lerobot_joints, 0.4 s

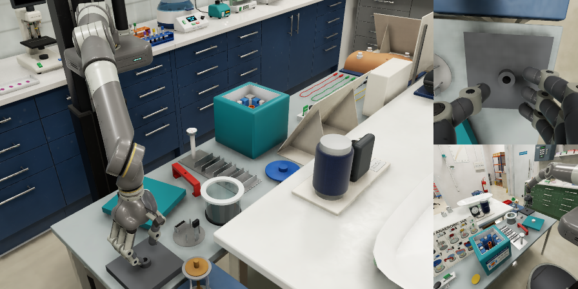R joints 24 80 9 43 -29 67 48, 750 -261 91, 0 0 -100, 12 -99 0, 44, tips 0 -35 176, 30 32 178, 0 32 178, -30 32 178. Torso joints 918. Camera 1503 -563 868, -68 52 -52, 62 78 -4
{"j1.pos": 24.3, "j2.pos": 80.5, "j3.pos": 9.3, "j4.pos": 43.1, "j5.pos": -29.1, "j6.pos": 67.1, "j7.pos": 47.8, "grip.pos": 29, "thumb_x.pos": 0.0, "thumb_y.pos": -34.6, "thumb_z.pos": 175.9, "index_x.pos": 30.3, "index_y.pos": 32.2, "index_z.pos": 178.0, "middle_x.pos": 0.0, "middle_y.pos": 32.5, "middle_z.pos": 178.4, "ring_x.pos": -30.3, "ring_y.pos": 32.2, "ring_z.pos": 178.1, "t1.pos": 918.3}

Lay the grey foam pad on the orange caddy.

{"j1.pos": 24.1, "j2.pos": 82.7, "j3.pos": 9.1, "j4.pos": 41.2, "j5.pos": -28.9, "j6.pos": 66.6, "j7.pos": 47.8, "grip.pos": 29, "thumb_x.pos": 0.0, "thumb_y.pos": -34.8, "thumb_z.pos": 175.8, "index_x.pos": 30.3, "index_y.pos": 32.2, "index_z.pos": 178.0, "middle_x.pos": 0.0, "middle_y.pos": 32.6, "middle_z.pos": 178.3, "ring_x.pos": -30.3, "ring_y.pos": 32.3, "ring_z.pos": 178.0, "t1.pos": 918.3}
